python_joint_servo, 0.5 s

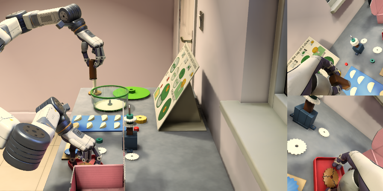R joints 66 30 -96 122 27 -95 103, 449 -62 20, 0 0 -100, 99 -17 0, 55, tips 15 12 124, 24 81 126, 7 82 126, -10 39 63, -22 41 56. L joints 135 86 -119 125 92 -66 15, 449 325 266, 0 0 -100, -91 42 0, 18, tips 15 -30 124, 24 -63 125, 6 -64 125, -10 -43 56, -22 -42 51. Torso joints 692. Base. Camera 622 -1368 736, 2 94 -34, 100 -2 0
right.servo_j([1.143, 0.526, -1.667, 2.125, 0.467, -1.659, 1.795])
right.gripper.move(0.055)
right.move_thumb(0.015, 0.012, 0.124)
right.move_index(0.024, 0.081, 0.126)
right.move_middle(0.007, 0.082, 0.126)
right.move_ring(-0.010, 0.039, 0.063)
right.move_little(-0.022, 0.041, 0.056)
left.servo_j([2.350, 1.509, -2.069, 2.180, 1.605, -1.145, 0.265])
left.gripper.move(0.018)
left.move_thumb(0.015, -0.030, 0.124)
left.move_index(0.024, -0.063, 0.125)
left.move_middle(0.006, -0.064, 0.125)
left.move_ring(-0.010, -0.043, 0.056)
left.move_little(-0.022, -0.042, 0.051)
torso.move(0.692)
base.move(0.000, 0.000, 0.000)

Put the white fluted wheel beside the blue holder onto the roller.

right.servo_j([1.223, 0.561, -1.618, 2.176, 0.551, -1.613, 1.661])
right.gripper.move(0.059)
right.move_thumb(0.015, 0.010, 0.124)
right.move_index(0.024, 0.083, 0.125)
right.move_middle(0.006, 0.084, 0.126)
right.move_ring(-0.010, 0.039, 0.065)
right.move_little(-0.022, 0.040, 0.058)
left.gripper.move(0.003)
left.move_thumb(0.017, -0.048, 0.118)
left.move_index(0.022, -0.053, 0.121)
left.move_middle(0.006, -0.056, 0.122)
